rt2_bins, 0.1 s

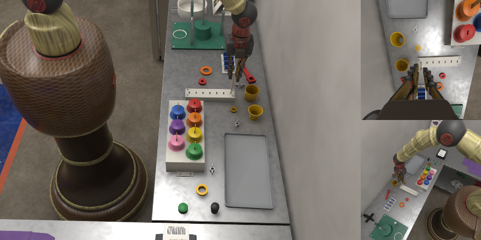R 662 7 146, 0 5 -100, -100 1 0, 13. Camera 474 -974 1093, -1 62 -78, 100 1 0

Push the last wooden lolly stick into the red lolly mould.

0 127 129 124 128 128 128 230
